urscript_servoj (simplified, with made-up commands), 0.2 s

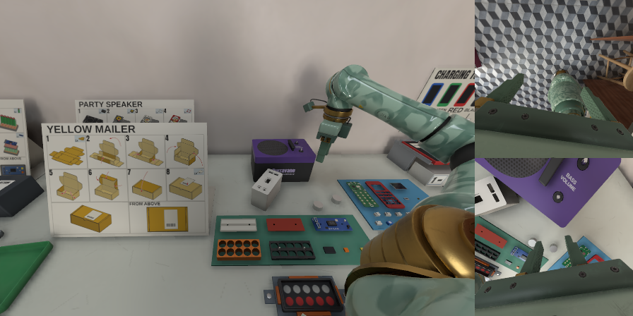R joints 114 104 -82 105 143 -136 43, 337 -579 960, 1 0 -100, 15 -99 1, 42. L joints 64 137 -55 135 140 -87 64, 239 479 958, 1 0 -100, 57 -82 1, 110. Torso joints 209. Base. Head -44 34. Camera 189 -61 1260, 60 -58 -56, -69 -72 0
right: servoj([1.9937, 1.8215, -1.4381, 1.8263, 2.4895, -2.3693, 0.7420])
right: rq_move(157)
left: servoj([1.1227, 2.3935, -0.9631, 2.3629, 2.4351, -1.5237, 1.1134])
left: rq_move(0)
set_torso([0.209])
set_base([0.000, 0.000, 0.0000])
set_head([-0.7663, 0.5930])

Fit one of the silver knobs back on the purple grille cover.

right: servoj([2.0947, 1.9839, -1.5790, 1.9571, 2.4199, -2.3210, 0.3273])
left: servoj([1.1206, 2.3902, -0.9638, 2.3629, 2.4317, -1.5221, 1.1156])
set_base([0.000, 0.000, -0.0005])
